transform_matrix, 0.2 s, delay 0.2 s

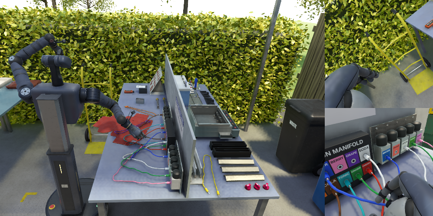R 12 -601 124, 36 -53 -77, -83 -56 0, 11, tips 15 29 124, 15 65 125, 6 43 74, -10 40 66, -21 39 59. L 530 143 589, 0 0 -100, -100 0 0, 96, tips 15 12 123, 21 -106 124, 4 -106 125, -13 -107 122, -28 -104 102. Base. Camera -1390 -627 1081, 89 -7 -45, -6 -100 4
right matrix: 0.428 -0.830 0.359 0.012 -0.641 -0.558 -0.527 -0.601 0.637 -0.004 -0.771 0.124; gripper: 0.011; thumb: 0.015 0.029 0.124; index: 0.015 0.065 0.125; middle: 0.006 0.043 0.074; ring: -0.010 0.040 0.066; little: -0.021 0.039 0.059
left matrix: 0.000 -1.000 -0.001 0.530 -1.000 0.000 -0.001 0.143 0.001 0.001 -1.000 0.589; gripper: 0.096; thumb: 0.015 0.012 0.123; index: 0.021 -0.106 0.124; middle: 0.004 -0.106 0.125; ring: -0.013 -0.107 0.122; little: -0.028 -0.104 0.102
base: 0.000 0.000 0.000

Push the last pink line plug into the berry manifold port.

right matrix: 0.559 -0.669 0.490 0.006 -0.504 -0.744 -0.440 -0.580 0.659 -0.001 -0.752 0.099; gripper: 0.010; index: 0.015 0.066 0.125; middle: 0.007 0.043 0.074; ring: -0.010 0.040 0.065; little: -0.021 0.039 0.060
